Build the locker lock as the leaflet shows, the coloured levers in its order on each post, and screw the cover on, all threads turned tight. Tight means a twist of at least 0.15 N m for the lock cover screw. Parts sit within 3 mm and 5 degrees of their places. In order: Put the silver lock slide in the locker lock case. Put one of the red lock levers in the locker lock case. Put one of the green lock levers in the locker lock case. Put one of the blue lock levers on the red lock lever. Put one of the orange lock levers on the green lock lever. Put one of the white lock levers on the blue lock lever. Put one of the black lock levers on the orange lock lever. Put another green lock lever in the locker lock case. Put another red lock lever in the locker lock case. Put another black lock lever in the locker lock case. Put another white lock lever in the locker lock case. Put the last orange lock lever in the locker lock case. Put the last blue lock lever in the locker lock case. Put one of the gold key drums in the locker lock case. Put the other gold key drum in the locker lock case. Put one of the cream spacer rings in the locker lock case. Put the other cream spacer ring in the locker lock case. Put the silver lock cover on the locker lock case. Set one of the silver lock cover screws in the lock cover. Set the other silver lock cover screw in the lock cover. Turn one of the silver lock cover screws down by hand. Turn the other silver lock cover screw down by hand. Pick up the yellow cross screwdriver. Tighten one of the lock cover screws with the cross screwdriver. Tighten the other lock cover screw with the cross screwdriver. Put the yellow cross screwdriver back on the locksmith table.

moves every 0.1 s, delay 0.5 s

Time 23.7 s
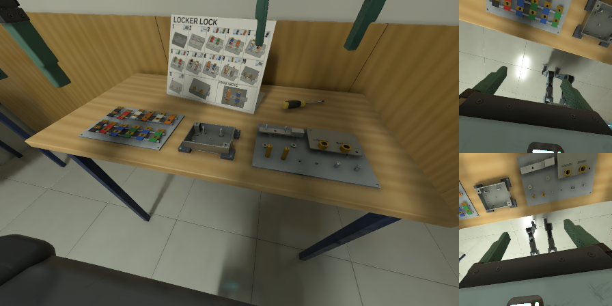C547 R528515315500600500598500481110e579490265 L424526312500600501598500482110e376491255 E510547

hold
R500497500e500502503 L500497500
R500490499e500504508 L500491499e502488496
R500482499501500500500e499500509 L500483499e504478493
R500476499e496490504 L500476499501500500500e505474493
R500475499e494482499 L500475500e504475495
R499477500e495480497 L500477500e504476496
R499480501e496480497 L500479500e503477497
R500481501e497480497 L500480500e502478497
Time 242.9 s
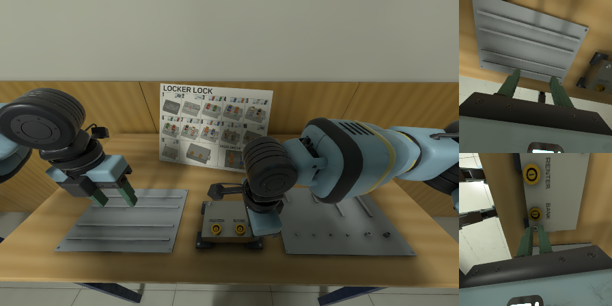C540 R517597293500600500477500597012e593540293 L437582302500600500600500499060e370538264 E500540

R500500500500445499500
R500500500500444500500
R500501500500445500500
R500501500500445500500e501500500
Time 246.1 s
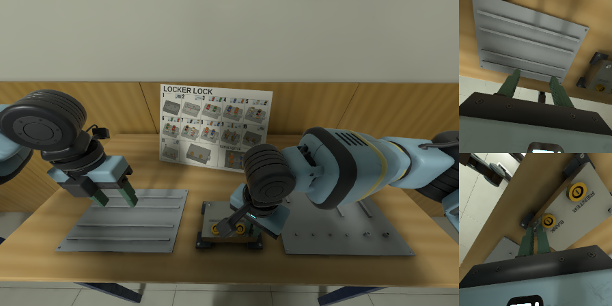C540 R517601293500600501428500569009e593544294 L437582302500600500600500499060e370538264 E500540

R499501500500556501500
R499501501500556501500
R499501501500556501500
R499501501500556501500e501498499
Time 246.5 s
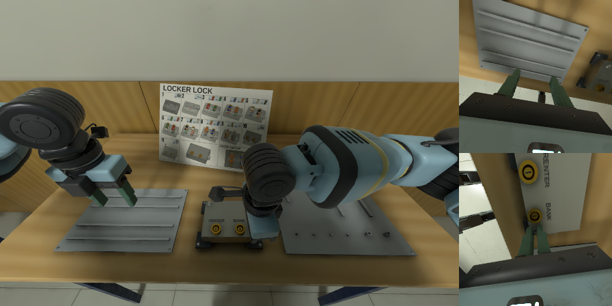C540 R517600293501600500503500600009e593544293 L437582302500600500600500499060e370538264 E500540

R499501501500556500500
R499501501500555500500
R500501501500556501500
R500501501501556501500e500499500
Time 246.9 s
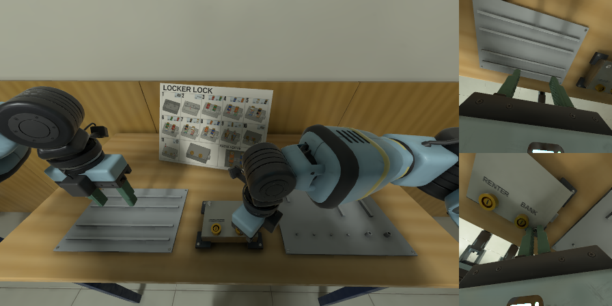C540 R517600293500600500576500565009e593544293 L437581302500600500600500499060e370538264 E500540

R500501501501555500500
R500501501500556500500
R500501501500552501500e501499499
R500501501500532500500
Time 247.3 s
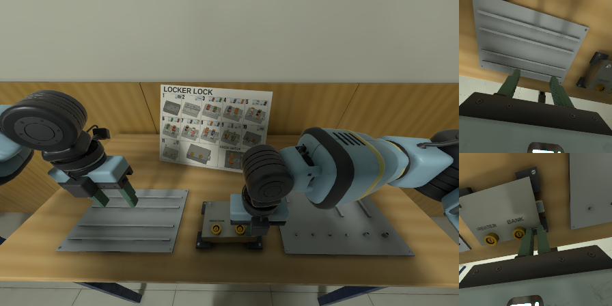C540 R517601293501600500599499487009e593545294 L437583302500600500600500499060e370539264 E500540

R500501500500512500500
hold
hold
R500500500500500500500
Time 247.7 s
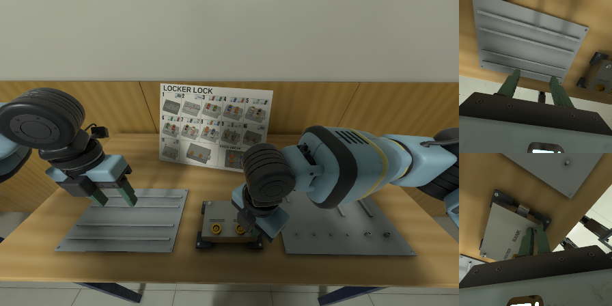C540 R517600293500600500556500417009e593544294 L437582302500600500600500499060e370538264 E500540

hold
hold
hold
R500500500500500500510
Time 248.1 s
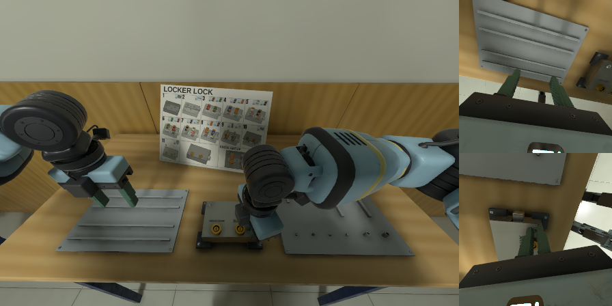C540 R517601293500600500529500404009e593544294 L437583302500600500600500499060e370539264 E500540

R500500500500500500504
R500500500500498500500
R500496500500480500500
R500492500500458500500
R500492501500447500500
R500496500500445500500e499497500
R500499500500445500500e499498500
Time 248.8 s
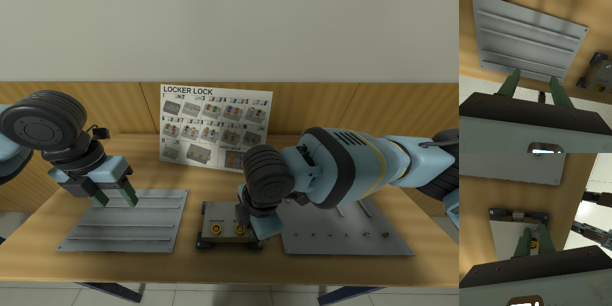C540 R517601293500600500529500404018e593544294 L437583302500600500600500499060e370538264 E500540

R500499500500445499500
R500500500500445499500
R500500500500445500500e500501500
R500500500500444500500
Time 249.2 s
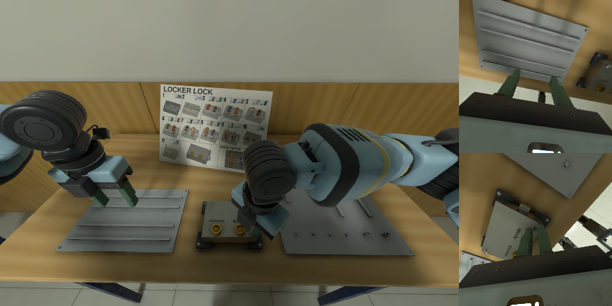C540 R517599293500600500573500432013e593544294 L437583302500600500600500499060e370539264 E500540

R500500500500445500500
R500500500500445500500e499500500
R500500500500444500500
R500500500500444500500
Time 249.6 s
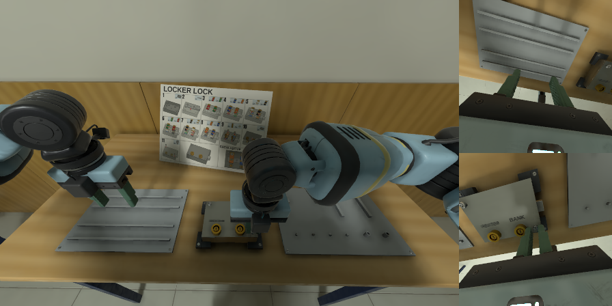C540 R517598293501600500600499508013e593544294 L437582302500600500600500499060e370538264 E500540

R500500500500445500500e499499500
R500500500501444500500
R500500500501445500500
R500500500500445499500e500500500
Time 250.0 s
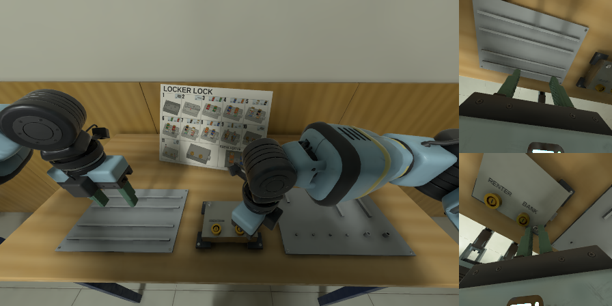C540 R517598293500600500560500580013e593544293 L437582302500600500600500499060e370538264 E500540

R500500500500444499500
R500500500500445500500
R500501500500445500500e501500500
R501500500500445500500
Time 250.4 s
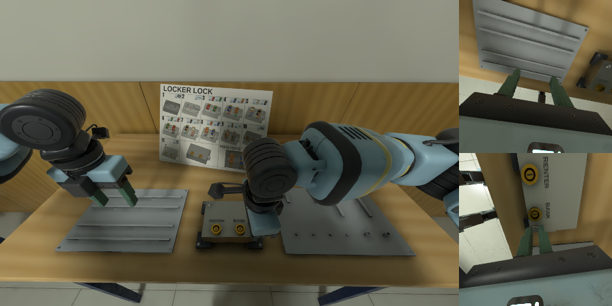C540 R516598293500600500480500598013e593544293 L437582302500600500600500499060e370538264 E500540

R500500500500444500500
R500500500501444500500
R500500500501445500500e499499500
R500501500500445499500
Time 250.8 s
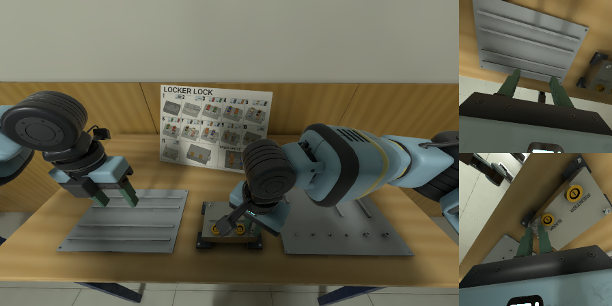C540 R517599293500600500409500542013e593545294 L437583302500600500600500499060e370539264 E500540

R500503500500444499500
R500505500500445500500e500502500
R500506500500446500500e500502500
R500505500500463500500e500503500
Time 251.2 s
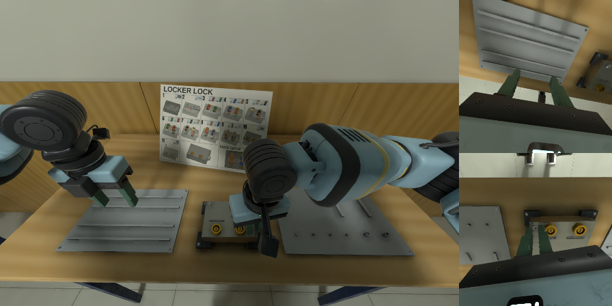C540 R517599293500600501408500460013e593545293 L437583302500600500600500499060e370539264 E500540

R500505500e501503499
hold
R500501501500500500487
hold
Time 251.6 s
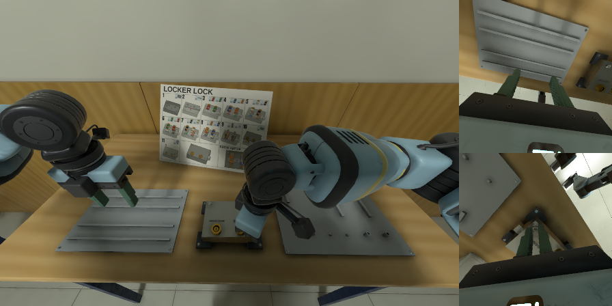C540 R517600293500600501468501405013e593546294 L437582302500600500600500499060e370538264 E500540

hold
hold
R500500500500502500500
R500500500500519500500
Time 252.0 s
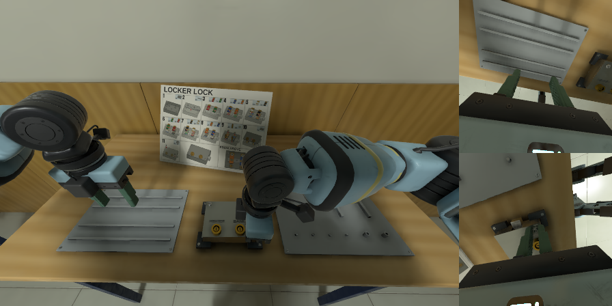C540 R517602294500600501490501400013e593547294 L437583302500600500600500499060e370539264 E500540

R500500500500542500500
R500500500500554500500e501500500
R500500500500556500500
R500500500501557500500
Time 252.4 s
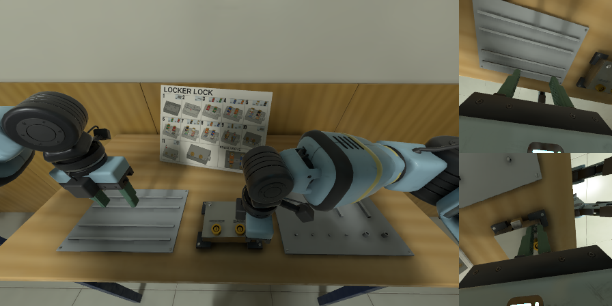C540 R517602294500600500490500400009e593548294 L437583302500600500600500499060e370539264 E500540

R500500500501558500500e499500501
R500501500500557500500
R500501500500557501500
R500501500500557501500e500500499
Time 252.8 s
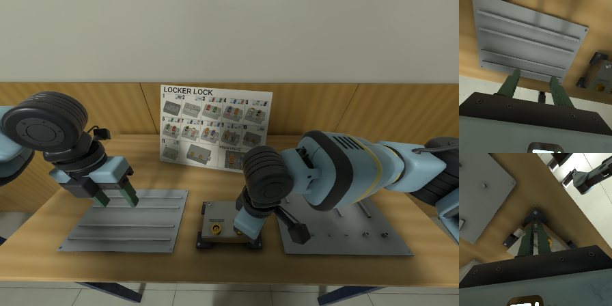C540 R517602293500600500434500425009e593548294 L437583302500600500600500499060e370539264 E500540

R500501500500557500500
R500501500500557500500
R500501500500557500500e501501500
R500501500500557501500
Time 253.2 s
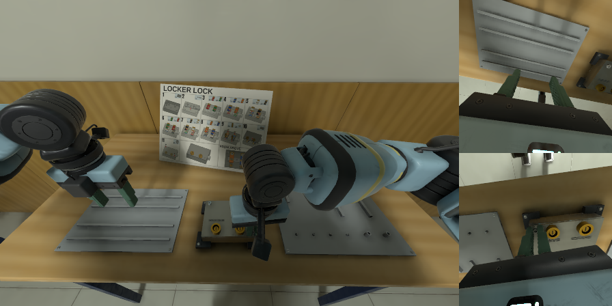C540 R517601293500600500400500502009e593547294 L437582302500600500600500499060e370538264 E500540

R500501500500556501500
R499501500500538500500
R499501500500516500500
hold
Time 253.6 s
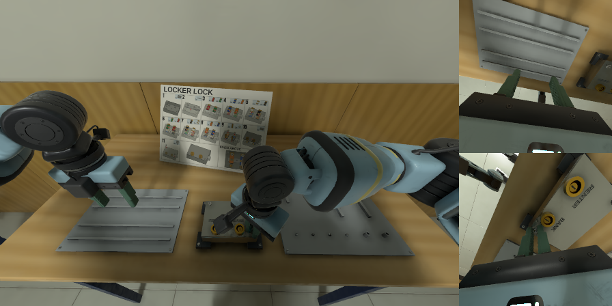C540 R517602293500600501436500577009e593549294 L437583302500600500600500499060e370539264 E500540

hold
R500500500500500500500
hold
hold
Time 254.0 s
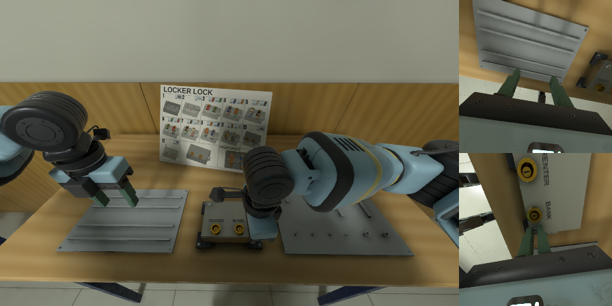C540 R517602293501600501497499600009e593549294 L437583302500600500600500499060e370539264 E500540

hold
R500500500500500500510
R500500500500500500504
R500500500500500500508
R499494500500489501500
R499485500500474501500
R497484502500465500500
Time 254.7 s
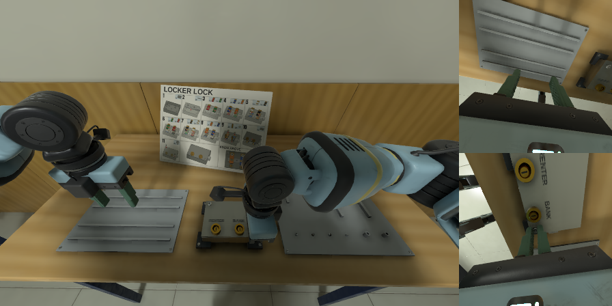C540 R517602293501600501498499600009e593549294 L437583302500600500600500499060e370539264 E500540

R495490504500463499500
R490496506500462499500
R484498510500462500500
R480500513500463500500e479497506
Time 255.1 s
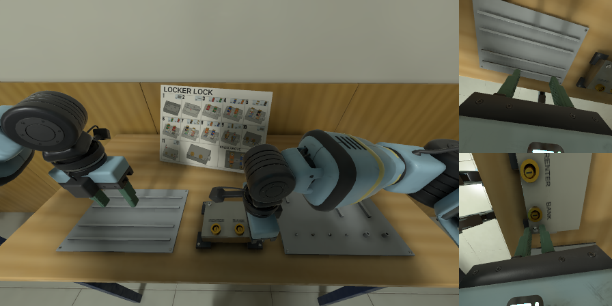C540 R517600293500600501486499599017e593549293 L437583302500600500600500499060e370539264 E500540

R477500516500462500500e477496506
R474499518500462500500
R472499518500462500500
R472500518501462500500
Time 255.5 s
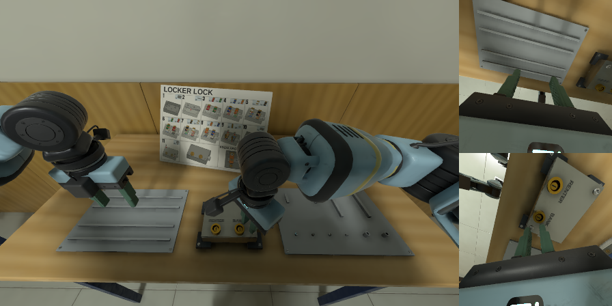C540 R513596296500600500435500576017e591547295 L437583302500600500600500499060e370539264 E500540

R473500518501462501500
R476499516500463500500
R480499513500463500500e478496501
R484499510501463501500e485496500
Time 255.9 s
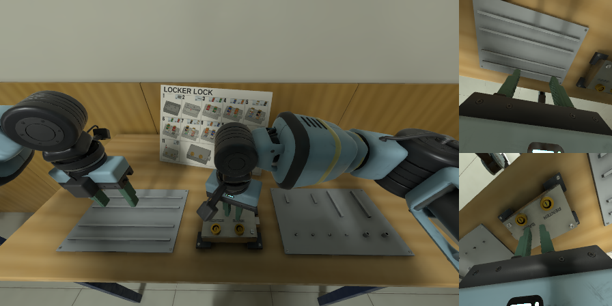C540 R503596303500600500404501529017e581546297 L437583302500600500600500499060e370539264 E500540

R489500507501462501500e490498500
R494503504500462500500
R498505502500463500500
R500507500500463500500
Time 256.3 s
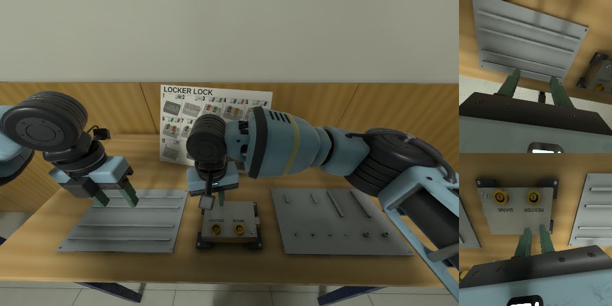C540 R492596310501600500404501473017e568547299 L437583302500600500600500499060e370539264 E500540

R500510500500463500500
R500511500500472500500
R500509500500487500500
R500505500
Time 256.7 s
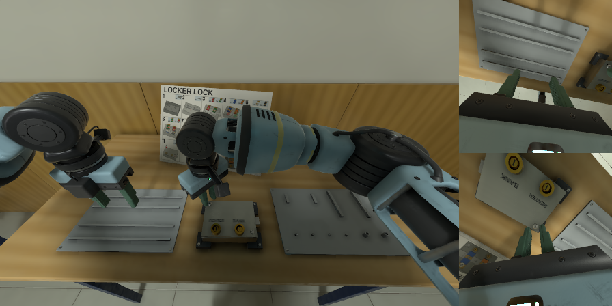C540 R488597313500600500434500425017e563546299 L437583302500600500600500499060e370539264 E500540

R500503500
hold
R500501500500501500483
hold
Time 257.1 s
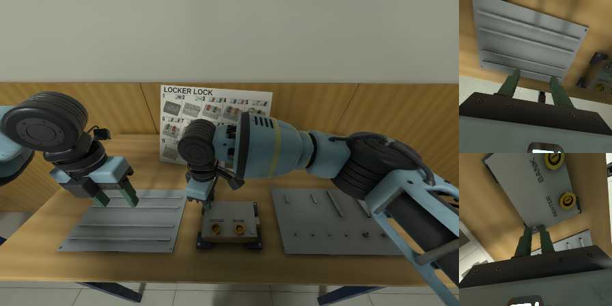C540 R488601313500600500474500403017e563549299 L437583302500600500600500499060e370539264 E500540

hold
hold
hold
R500500500500514500500e501497500
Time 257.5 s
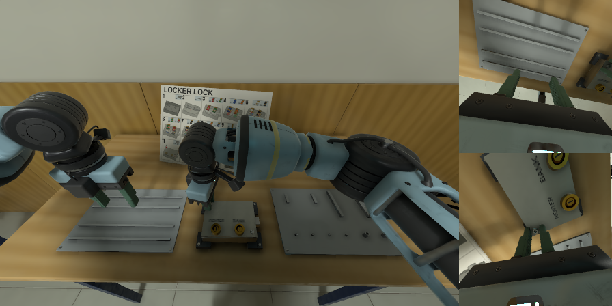C540 R488602313500600500475500403017e563550299 L437583302500600500600500499060e370539264 E500540

R500500500500537500500
R500500500500551500500
R500500500500555500500e501500500
R500500500500556500500
R500500499500556500500
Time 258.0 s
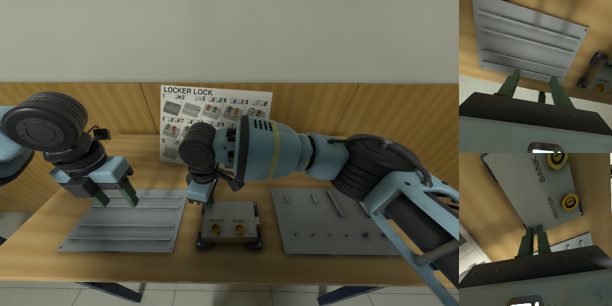C540 R488602313500600500474500403009e563550299 L437583302500600500600500499060e370539264 E500540

R500500499500555500500
R499500499500555500500e500500500
R499500499500556500500
R499500499500556500500
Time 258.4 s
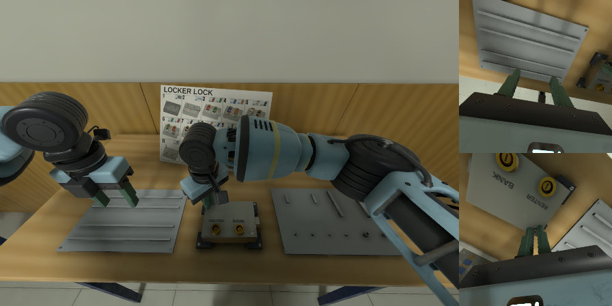C540 R488602313500600500420500440009e563549299 L437583302500600500600500499060e370539264 E500540

R499500499500555501500
R499500499500555501500e500500500
R498500500500556501500
R498500500500555501500
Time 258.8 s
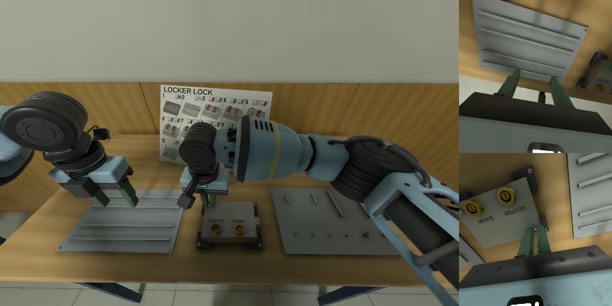C540 R488602313500600500402500520009e563550299 L437583302500600500600500499060e370539264 E500540

R498500500500555501500
R498500500500556501500e499501500
R498500501500556501500
R498500501500556501500
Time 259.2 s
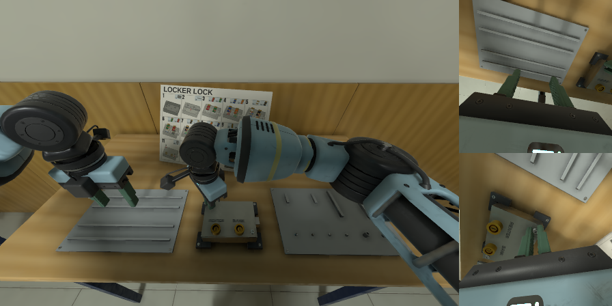C540 R488602313500600501450500586009e563551299 L437583302500600500600500499060e370539264 E500540

R498500501500556501500e500503500
R498500501500555501500
R499500501500555501500
R499500501500556501500e501504499
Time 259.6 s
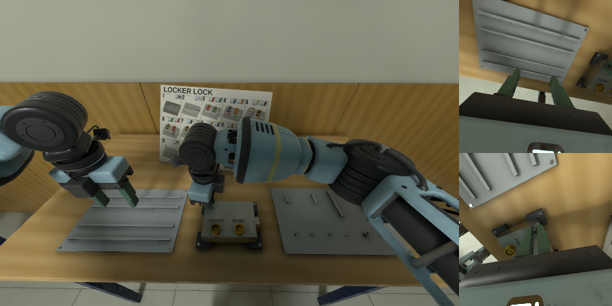C540 R488602313501600501540499592009e563552299 L437583302500600500600500499060e370539264 E500540

R499500501500556501500
R499500501500556500500
R499500501500555500500e499502500
R499500501501555500500
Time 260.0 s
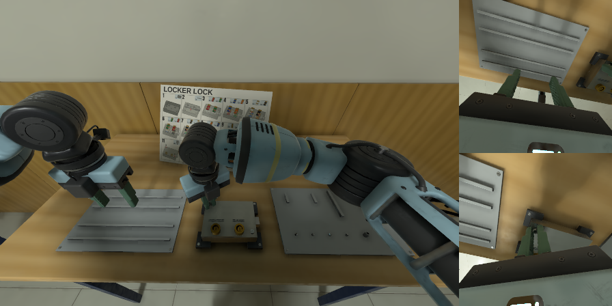C540 R488602313501600500595499531009e563554299 L437583302500600500600500499060e370539264 E500540

R500500501501556500500
R500500501500556501500
R500500501500541501500e501502500
R500500501500519500500
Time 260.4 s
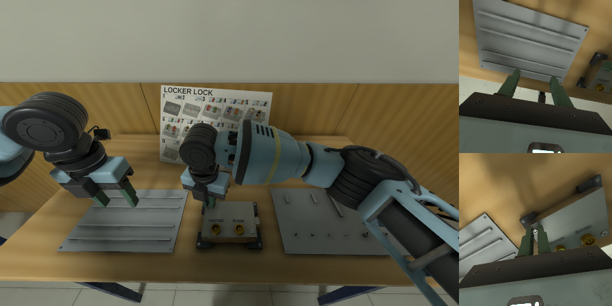C540 R488602313500600500591500459009e563556298 L437583302500600500600500499060e370539264 E500540

hold
hold
R500500501501500500510
R500500501501500500504
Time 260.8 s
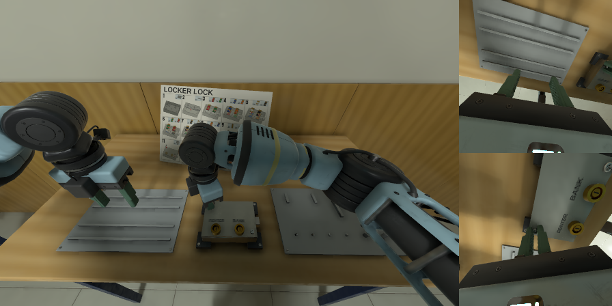C540 R488602313500600500531500405009e562558298 L437583302500600500600500499060e370539264 E500540

R500500500500494500500
R500500499500474500500
R500500500500454500500
R500500500500446500500
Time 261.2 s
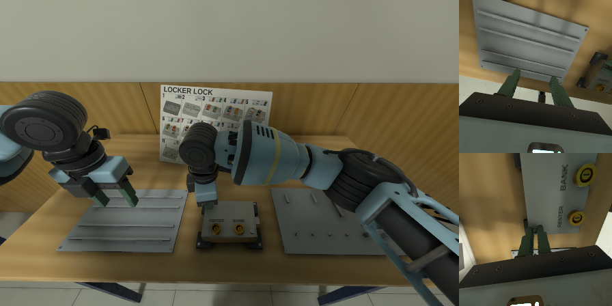C540 R488602313500600500514500401009e562557298 L437583302500600500600500499060e370539264 E500540

R500500500500445499500e499492501
R500500500500445499500
R500500500500445500500
R500500500500445500500
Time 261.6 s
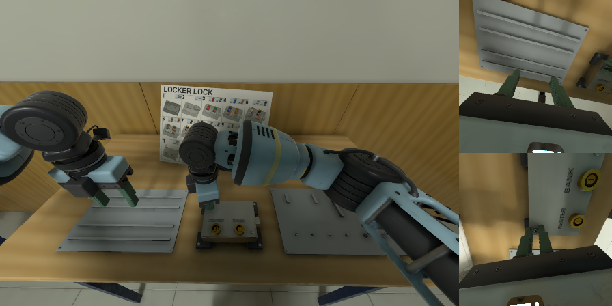C540 R488602313500600501539501408013e563557298 L437583302500600500600500499060e370539264 E500540

R500500500500445500500e502496500
R500500500500445500500
R500500500500445500500
R500500500500445500500e499494501
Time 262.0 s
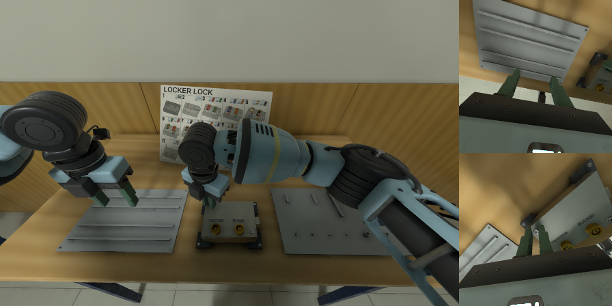C540 R488602313500600501591500458013e563555298 L437583302500600500600500499060e370539264 E500540

R500499500501445500500
R500499500501445499500
R500500500500445499500
R500500500500445500500
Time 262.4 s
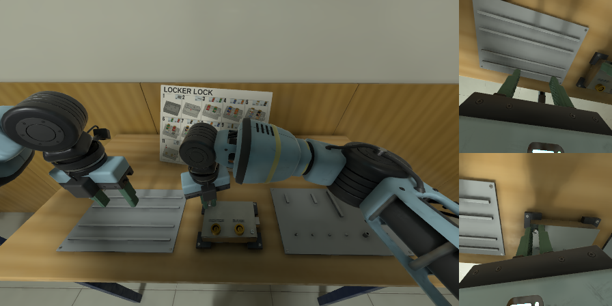C540 R488602313500600500592500539013e563554299 L437583302500600500600500499060e370539264 E500540

R500500500500445500500e501496500
R500500500500445500500
R500499500500445500500
R500500500500445500500
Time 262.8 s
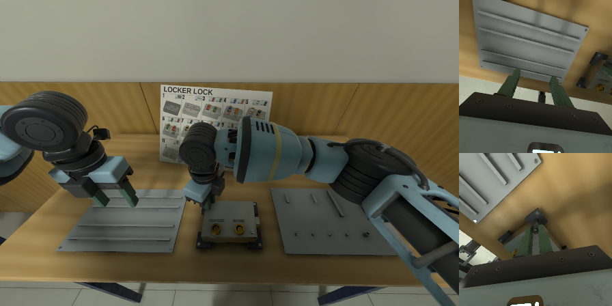C540 R488602313500600501534499594013e563552299 L437583302500600500600500499060e370539264 E500540

R500500500501445500500e499495501
R500500500501445500500
R500500500500444499500
R500499500500445499500
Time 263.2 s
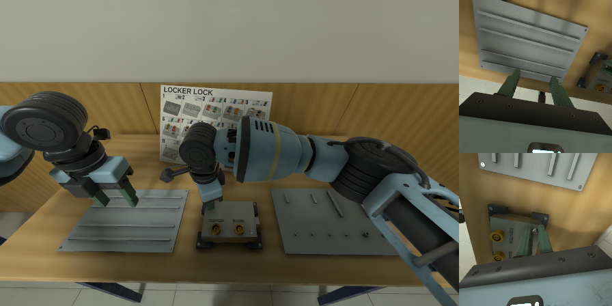C540 R488602313500600500452500588013e563551299 L437583302500600500600500499060e370539264 E500540

R500500500500446500500e501497500
R500500500500445500500
R500500500500445500500
R500500500500445500500
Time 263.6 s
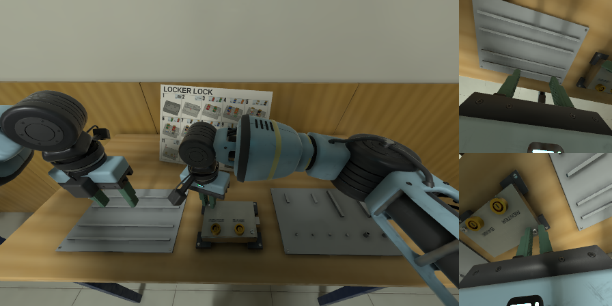C540 R488601313500600501403500524013e563550299 L437583302500600500600500499060e370539264 E500540

R500500500500450500500e501497500
R500500500500471500500
R500500500500490500487
hold
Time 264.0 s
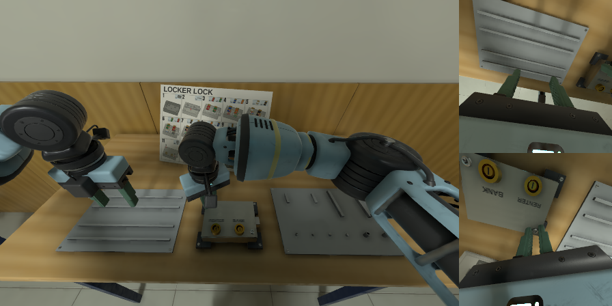C540 R488601313500600500417501444013e563549299 L437583302500600500600500499060e370539264 E500540

R500500500
hold
R500500500500505500500
R500500500500525500500
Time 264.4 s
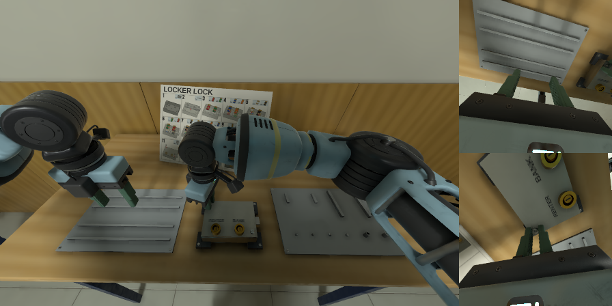C540 R488601313500600501470501405013e563548299 L437583302500600500600500499060e370539264 E500540

R500500500500546500500
R500500500500554500500e500500500
R500500500500556501500
R500500500500556501500
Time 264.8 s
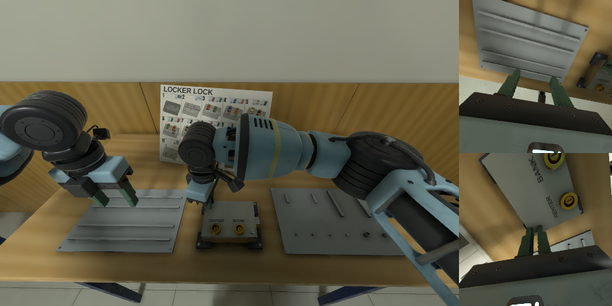C540 R488601313500600500471500404009e563548299 L437583302500600500600500499060e370539264 E500540

R500500500500555500500e499500500
R500500499500555500500
R499500499500556500500
R499500499499556501500
